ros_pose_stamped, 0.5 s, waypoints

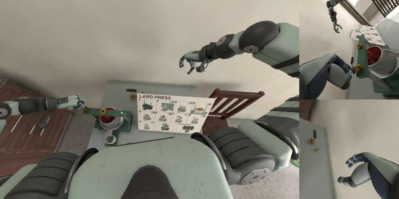R 450 -234 349, 0 0 -100, 91 42 0, 41, tips 13 13 105, 20 66 106, 6 65 105, -8 34 55. L 361 310 239, 11 -28 -96, -29 91 -30, 0, tips 18 -36 68, 15 -35 103, 5 -36 63, -8 -34 56. Base. Head -8 64. Camera 116 -1 738, 43 -7 -90, -14 -99 1
right_pose: {position: {x: 0.4498, y: -0.2340, z: 0.3492}, orientation: {x: -0.538, y: -0.843, z: 0.001, w: 0.002}}
right_gripper: {position: 0.0405}
right_thumb: {thumb_x: 0.0131, thumb_y: 0.0126, thumb_z: 0.1046}
right_index: {index_x: 0.0195, index_y: 0.0660, index_z: 0.1057}
right_middle: {middle_x: 0.0057, middle_y: 0.0654, middle_z: 0.1054}
right_ring: {ring_x: -0.0081, ring_y: 0.0336, ring_z: 0.0550}
left_pose: {position: {x: 0.3611, y: 0.3101, z: 0.2390}, orientation: {x: -0.153, y: 0.977, z: -0.147, w: 0.031}}
left_gripper: {position: 0.0000}
left_thumb: {thumb_x: 0.0176, thumb_y: -0.0362, thumb_z: 0.0677}
left_index: {index_x: 0.0153, index_y: -0.0351, index_z: 0.1027}
left_middle: {middle_x: 0.0051, middle_y: -0.0363, middle_z: 0.0625}
left_ring: {ring_x: -0.0081, ring_y: -0.0335, ring_z: 0.0557}
base: {forward: 0.0000, left: 0.0000, turn_left: 0.000}
head: {pan: -0.140, tilt: 1.118}

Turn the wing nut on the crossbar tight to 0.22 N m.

right_pose: {position: {x: 0.4479, y: -0.2385, z: 0.3489}, orientation: {x: -0.538, y: -0.843, z: 0.000, w: 0.002}}
right_gripper: {position: 0.0407}
right_thumb: {thumb_x: 0.0132, thumb_y: 0.0127, thumb_z: 0.1046}
right_index: {index_x: 0.0195, index_y: 0.0659, index_z: 0.1057}
right_middle: {middle_x: 0.0057, middle_y: 0.0657, middle_z: 0.1054}
right_ring: {ring_x: -0.0081, ring_y: 0.0337, ring_z: 0.0544}
left_pose: {position: {x: 0.3598, y: 0.3040, z: 0.2407}, orientation: {x: -0.154, y: 0.977, z: -0.147, w: 0.032}}
left_thumb: {thumb_x: 0.0178, thumb_y: -0.0371, thumb_z: 0.0671}
left_index: {index_x: 0.0119, index_y: -0.0523, index_z: 0.1065}
left_middle: {middle_x: 0.0052, middle_y: -0.0361, middle_z: 0.0620}
left_ring: {ring_x: -0.0082, ring_y: -0.0332, ring_z: 0.0561}
base: {forward: -0.0001, left: -0.0004, turn_left: -0.001}
head: {pan: -0.140, tilt: 1.117}
